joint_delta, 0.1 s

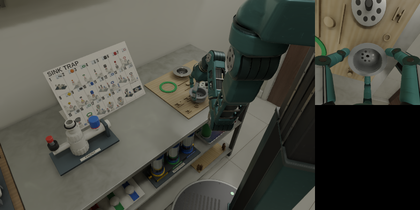R joints 75 12 116 20 -92 155, 219 -369 63, 1 0 -100, -73 68 -1, 97, tips 0 -57 152, 49 29 152, -48 28 152. Torso joints 654. Base. Camera 171 529 783, 21 -70 -68, -96 -27 -2

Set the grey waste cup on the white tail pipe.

R500500500500500500485t500502500i494496500m506496500 B500500500
